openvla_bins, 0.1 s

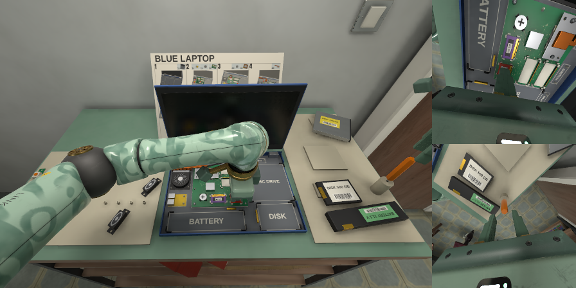R 469 18 429, 1 68 73, 54 -62 57, 34. L 55 139 515, 0 68 73, -3 -73 68, 0. Base. Head -1 47. Camera 508, 0 -68 -73

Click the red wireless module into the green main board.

128 128 128 128 128 128 79 128 129 130 128 128 128 0 128 128 128 128 128
